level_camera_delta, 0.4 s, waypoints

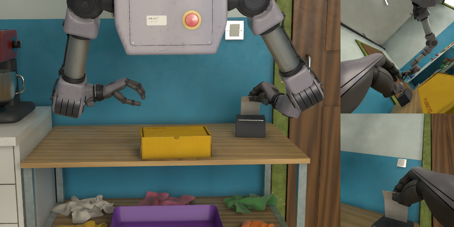R 321 322 2050, -55 44 71, 8 -82 57, 0, tips 15 42 124, 21 53 125, 5 53 126, -11 54 121, -29 51 109. L -115 302 1903, 83 55 9, -56 83 6, 14, tips 15 -32 125, 22 -61 125, 5 -62 125, -12 -62 122, -31 -63 110. Base. Camera 1309, 0 18 98, 100 1 0

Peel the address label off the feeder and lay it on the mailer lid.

R431498442505494500500t502510497i499493497m500495498r500500500l500500501 L500500500500500500499t500499500i500499499m500500500r500500500l500499500 B500500500
